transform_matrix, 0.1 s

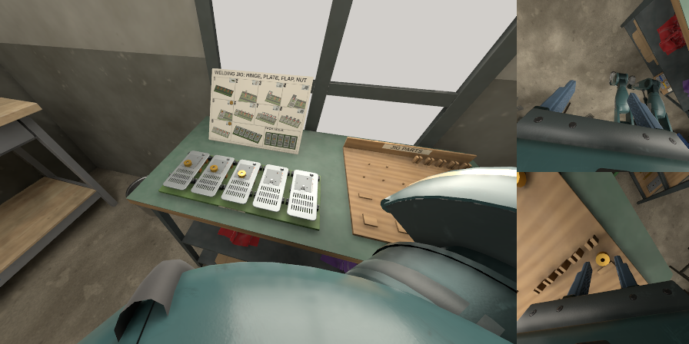R 40 -804 55, -1 0 -100, -92 -38 1, 42. L 309 331 209, 0 0 -100, -5 -100 0, 94. Base. Head -25 46. Camera 102 -34 482, 63 -30 -72, -43 -90 0
right matrix: 0.383 -0.924 -0.008 0.040 -0.924 -0.383 0.001 -0.804 -0.004 0.007 -1.000 0.055; gripper: 0.042
left matrix: 0.999 -0.049 -0.001 0.309 -0.049 -0.999 -0.003 0.331 -0.001 0.003 -1.000 0.209; gripper: 0.094
base: 0.000 0.000 0.000
head: -0.439 0.800

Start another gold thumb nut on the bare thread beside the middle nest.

right matrix: 0.374 -0.927 -0.009 0.040 -0.927 -0.374 -0.001 -0.802 -0.002 0.008 -1.000 0.040
